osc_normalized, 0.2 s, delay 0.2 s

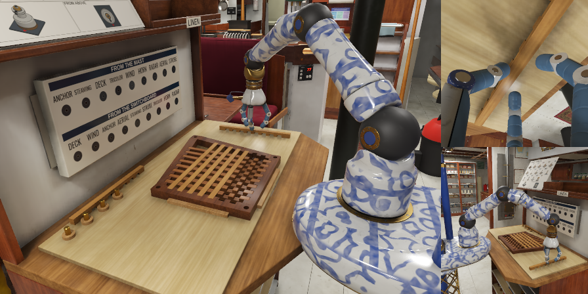R 476 -394 46, 0 0 -100, 3 -100 0, 42, tips 0 -15 147, 31 18 146, -31 18 147. Base. Camera 143 677 487, 37 -83 -43, -92 -39 -2

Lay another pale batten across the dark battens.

[-0.001, -0.002, -0.010, 0.000, 0.000, 0.000, 0.41, 0.000, 0.000, 0.000, 0.000, 0.000, 0.000, 0.000, 0.000, 0.000, 0.000, 0.000, 0.000]
